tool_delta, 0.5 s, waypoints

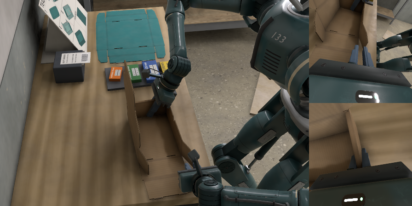R -31 952 1091, -48 87 -8, -19 -1 98, 9. L 95 924 809, -15 48 87, 98 0 18, 14. Base. Camera 970, -1 64 77, 100 2 0

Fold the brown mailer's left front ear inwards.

R499502506498501500491 L519504535499506500508 B499500500
